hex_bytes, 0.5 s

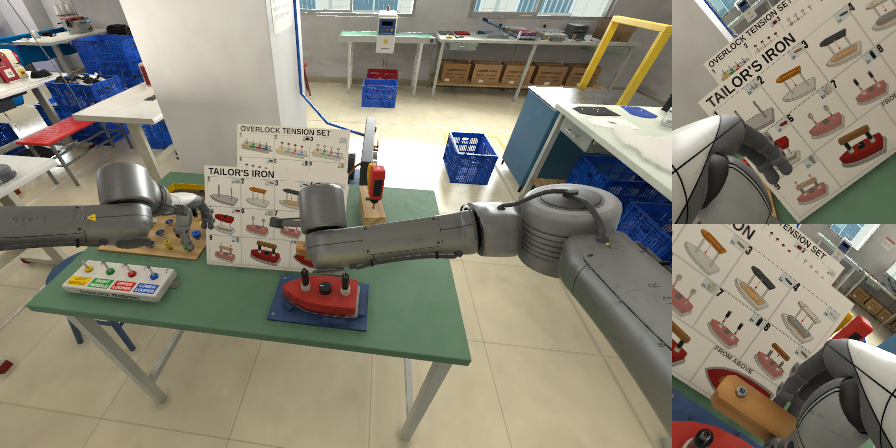R -25 503 501, 0 100 0, 13 0 99, 22, tips 15 32 134, 26 70 135, 6 70 135, -11 47 60. L -336 492 539, 0 100 0, -14 0 -99, 61, tips 12 -12 134, 26 -89 135, 7 -89 135, -11 -44 71. Base. Head 8 40. Camera 693, 0 65 76, 100 0 0

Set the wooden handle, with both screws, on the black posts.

7FE70F9C27ED8287E4EC98008008007FB7F1809800800800800800800800800800800800800687800800800800800800800800800800800800800800800800800
